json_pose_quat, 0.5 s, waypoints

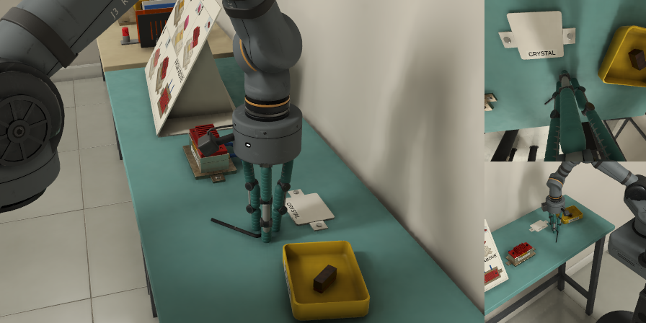R 527 139 13, -1 0 -100, 64 -77 0, 24. Base. Camera 297 -572 550, 23 84 -49, 96 -27 -2
{"arm": {"position": [0.527, 0.139, 0.013], "rotation": [0.001, -0.940, -0.340, 0.003], "gripper": 0.024}, "base": [0.000, 0.000, 0.000]}

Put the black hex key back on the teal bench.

{"arm": {"position": [0.527, 0.139, 0.053], "rotation": [0.000, -0.940, -0.341, 0.003], "gripper": 0.025}, "base": [0.001, 0.000, 0.000]}
